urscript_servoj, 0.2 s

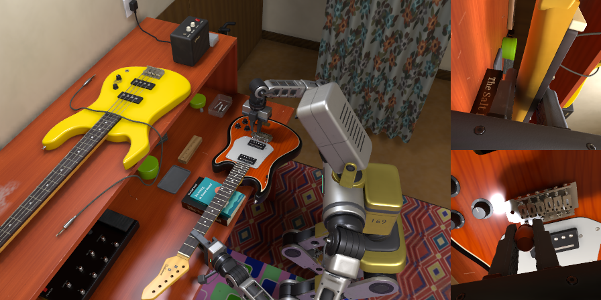R joints 43 79 -27 112 -90 105 -40, 364 -387 97, 2 5 -100, -93 36 0, 17. L joints 17 51 -34 114 -136 6 94, 518 145 85, 78 -63 -1, -3 -5 100, 22. Torso joints 222. Base. Camera 263 916 1368, 12 -67 -73, -99 -15 -3
servoj([0.7465, 1.3704, -0.4773, 1.9590, -1.5671, 1.8397, -0.6976]) # right
rq_move(215) # right
servoj([0.3046, 0.8906, -0.5898, 1.9877, -2.3711, 0.1073, 1.6469]) # left
rq_move(204) # left
set_torso([0.222])
set_base([0.000, 0.000, 0.0000])

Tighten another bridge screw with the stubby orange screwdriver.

servoj([0.7400, 1.3720, -0.4803, 1.9728, -1.5698, 1.8353, -0.1446]) # right
rq_move(232) # right
servoj([0.3030, 0.8908, -0.5971, 1.9804, -2.3690, 0.0967, 1.6465]) # left
rq_move(255) # left
set_base([0.000, 0.000, 0.0004])
